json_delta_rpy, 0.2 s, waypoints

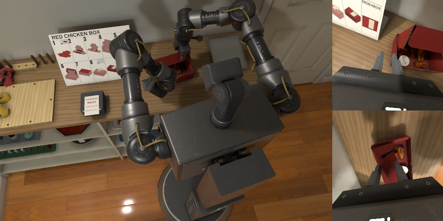R 600 -89 155, 13 0 -99, -99 0 -13, 38. L 525 110 130, 74 0 -67, -1 -100 0, 22. Base. Camera -205 249 1226, 43 -13 -90, -33 -94 -3

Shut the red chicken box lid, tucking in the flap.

{"right": {"position": {"x": -1.2, "y": 1.2, "z": -4.2}, "rotation": {"roll": -0.6, "pitch": -2.0, "yaw": 0.0}, "grip": 0.33}, "left": {"position": {"x": -12.6, "y": 54.0, "z": 14.3}, "rotation": {"roll": -2.3, "pitch": 3.1, "yaw": 0.4}, "grip": 0.28}}
